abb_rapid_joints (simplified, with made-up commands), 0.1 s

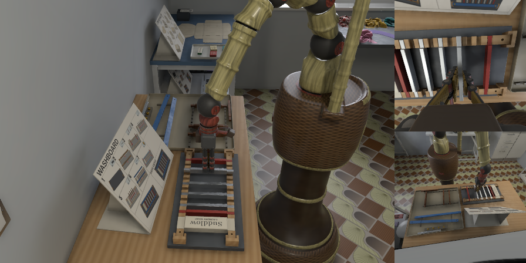R joints -50 29 37 84 0 30 37, 401 444 85, 0 -1 -100, 24 -97 1, 11. Torso joints 322. Base. Camera 154 1376 950, 24 -77 -59, -96 -29 -1
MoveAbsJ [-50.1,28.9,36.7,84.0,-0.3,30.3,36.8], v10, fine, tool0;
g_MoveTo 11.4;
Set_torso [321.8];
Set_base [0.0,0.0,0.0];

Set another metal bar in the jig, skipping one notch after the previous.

MoveAbsJ [-50.1,29.2,36.9,83.9,-0.1,29.8,36.4], v40, fine, tool0;
g_MoveTo 0.0;
